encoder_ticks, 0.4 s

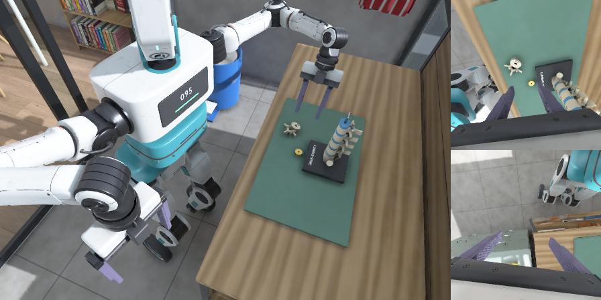R joints -9 118 33 108 -56 101 -148, 347 -371 280, 0 0 -100, 0 100 0, 128. L joints 101 81 -89 108 111 -89 -51, 404 342 149, 6 -33 -94, 98 19 0, 63. Torso joints 355. Base. Camera 600 -444 889, -35 50 -79, 80 60 2
1948,3386,2428,3276,1409,3201,360,128,3202,2970,1033,3272,3311,1040,1472,63,355,0,0,2048

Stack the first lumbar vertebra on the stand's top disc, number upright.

1948,3386,2428,3275,1409,3201,360,128,3108,2966,1011,3223,3311,1014,1061,63,355,0,0,2048
